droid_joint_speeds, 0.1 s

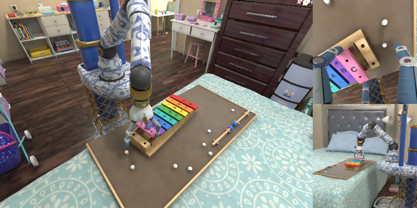R joints -14 42 -41 98 30 50 106, 531 -138 101, 1 -6 -100, -80 -59 3, 130, tips 0 -66 147, 70 41 147, -61 39 145. Torso joints 416. Base. Camera 872 -377 597, -56 53 -64, 68 74 1

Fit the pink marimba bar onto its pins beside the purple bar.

[0.01, 0.03, 0.02, 0.02, 0.02, -0.05, -0.02, 0.19, 0.000, 0.000, 0.000, 0.000, 0.000, 0.000, 0.000, 0.000, 0.000, 0.000, 0.000, 0.000, 0.00]
